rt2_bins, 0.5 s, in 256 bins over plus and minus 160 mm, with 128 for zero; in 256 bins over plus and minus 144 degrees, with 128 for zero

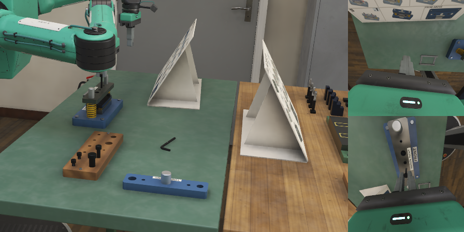R 406 -63 142, 1 0 -100, -99 17 -1, 10. L 481 264 181, 0 0 -100, -29 -96 0, 0. Base. Camera 589 -1694 582, 4 94 -34, 100 -2 5

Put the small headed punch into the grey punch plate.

0 128 128 124 128 128 128 255 128 128 128 128 128 128 255 128 128 128
